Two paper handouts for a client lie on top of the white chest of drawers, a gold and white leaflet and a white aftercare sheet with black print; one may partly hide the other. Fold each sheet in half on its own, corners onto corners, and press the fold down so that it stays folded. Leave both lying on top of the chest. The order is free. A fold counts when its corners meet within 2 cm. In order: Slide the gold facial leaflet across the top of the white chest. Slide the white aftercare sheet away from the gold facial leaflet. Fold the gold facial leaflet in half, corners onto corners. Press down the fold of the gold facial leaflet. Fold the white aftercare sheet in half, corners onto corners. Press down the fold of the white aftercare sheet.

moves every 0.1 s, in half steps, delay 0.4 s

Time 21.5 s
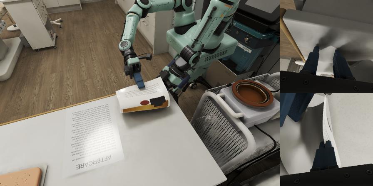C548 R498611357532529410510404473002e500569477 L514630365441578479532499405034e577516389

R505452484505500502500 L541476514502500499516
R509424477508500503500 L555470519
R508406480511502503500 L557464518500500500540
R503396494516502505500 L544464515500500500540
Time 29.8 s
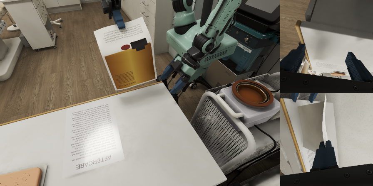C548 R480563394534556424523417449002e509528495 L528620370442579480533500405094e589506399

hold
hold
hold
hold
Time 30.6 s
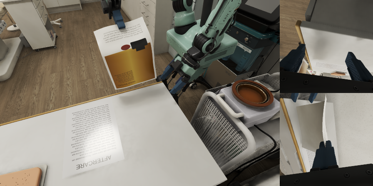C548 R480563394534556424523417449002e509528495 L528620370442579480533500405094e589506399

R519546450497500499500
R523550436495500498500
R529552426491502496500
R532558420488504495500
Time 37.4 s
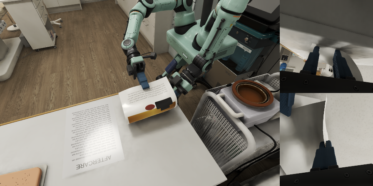C548 R503604349531526409509404475002e505566471 L522629355431564466544500410034e579519384

L484526495
L493530499
L497528499
L500526500
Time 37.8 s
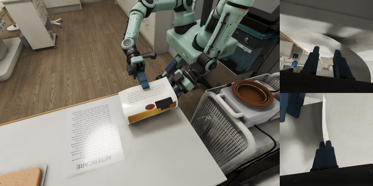C548 R503604349531526409509404475002e505566471 L520623355423559475530500405034e583517385

L500524500
hold
L503512501501500497500
hold
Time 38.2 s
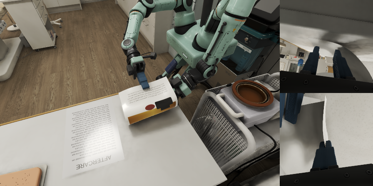C548 R503604349531526409509404475002e505566471 L518627354421557479526500403034e581522380

hold
hold
hold
hold
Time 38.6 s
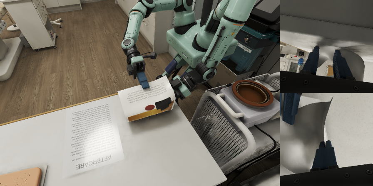C548 R503604349531526409509404475002e505566471 L518629354420556479526500403034e580524379

hold
hold
R502510495 L502514499501496497500
R503520494 L502514499501492497500
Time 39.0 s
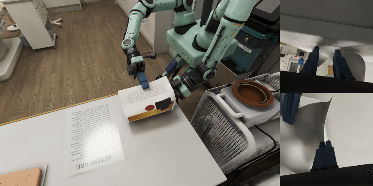C548 R503604349531526409509404475002e505566471 L518629354420556479525500403034e580524379

R505530493 L499512498501488497500
R503532496503500501500 L499512498502486495500
R498532501 L496512497502486495500
R498530505505500502500 L499514498502488495500
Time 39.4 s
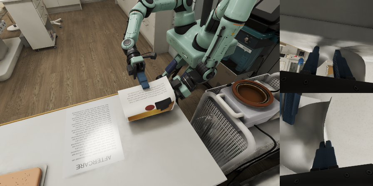C548 R503605349531526409509404475002e505567470 L518629354420556478526500404034e580524379

R497520506 L499512498501492497500
hold
hold
hold
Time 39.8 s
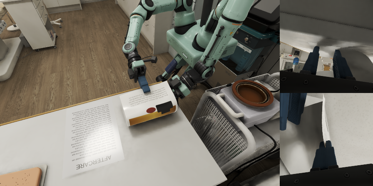C548 R504609348531528409509404474002e505569469 L518629354422556473533500405034e579524379

hold
hold
hold
hold
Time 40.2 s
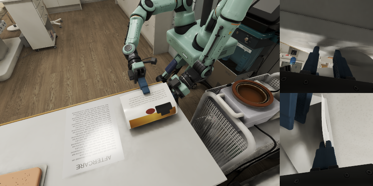C548 R503612349531529410510404472002e505570470 L518629353422556470535500406034e578524380

hold
R498516505503502501500
R498532513504502500500
R496546518506502499500
R493550517505500497500
R495552512504500495500
R497552506504500495500
R499550503
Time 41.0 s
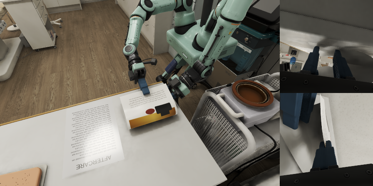C548 R503615351530531410510405471002e505570471 L518629353422556471535500406034e578524380

R498544501
R497538499
R497530499
R500524500
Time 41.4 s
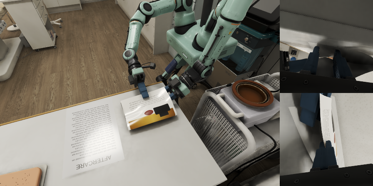C548 R503624353531532411507405468002e504575471 L518629353422556471535500406034e578524380

hold
R498520501
hold
hold
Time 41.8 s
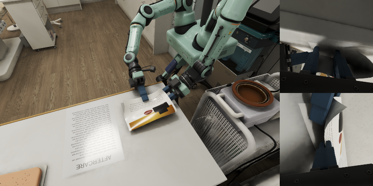C548 R503628353530534411509406467002e504578470 L518629353422556470536500407034e578524379

R498506501495498496500
R498494501495498498500 L501514502
R496492509493498499500 L497514508
R492494520495500503500 L494514519
R488498533 L489514535
R487500543 L487514548
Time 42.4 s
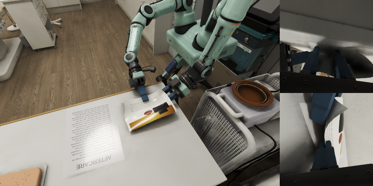C548 R503628353530535411510406466002e505577470 L518629353422556470536500407034e578524379

R486502541 L487514548502500495500
R489506535 L489514540
R492514520 L493514526
R496522509
